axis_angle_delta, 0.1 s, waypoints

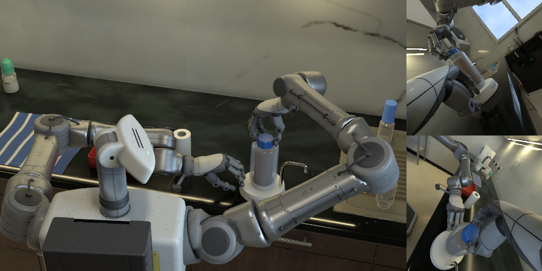R 494 -350 196, 1 -1 -100, 49 87 -1, 41, tips 14 23 134, 25 80 136, 6 79 136, -11 72 131. L 481 -269 31, 10 -65 -75, -10 75 -66, 16, tips 16 -34 135, 25 -66 135, 7 -67 135, -11 -67 131. Base. Camera -1006 -273 1271, 81 6 -58, 7 -100 0

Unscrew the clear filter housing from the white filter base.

right position: 0.0 0.0 0.0; rotation: 0.04 0.06 1.00 11.1; gripper: 2.5; thumb: -0.1 0.7 -0.1; index: 0.0 -0.6 -0.1; middle: 0.0 -0.4 -0.1; ring: 0.0 0.2 0.0
left position: 0.0 0.0 -0.7; rotation: 0.88 0.45 0.17 1.3; gripper: 1.4; thumb: 0.0 0.0 0.0; middle: 0.0 0.6 -0.2; ring: 0.0 0.0 0.0
base: 0.0 0.0 0.0
